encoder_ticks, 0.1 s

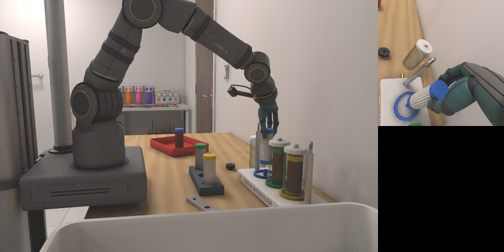R joints 40 26 37 102 22 34 -65, 534 13 162, 0 0 -100, 77 64 0, 29, tips 12 18 104, 20 60 105, 5 59 105. Torso joints 582. Base. Camera 144 -812 328, 18 97 -16, 98 -19 0
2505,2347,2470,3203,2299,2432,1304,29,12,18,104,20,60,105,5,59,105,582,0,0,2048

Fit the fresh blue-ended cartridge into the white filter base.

2506,2354,2471,3207,2300,2423,1297,14,16,49,92,18,43,100,5,44,99,582,0,0,2048
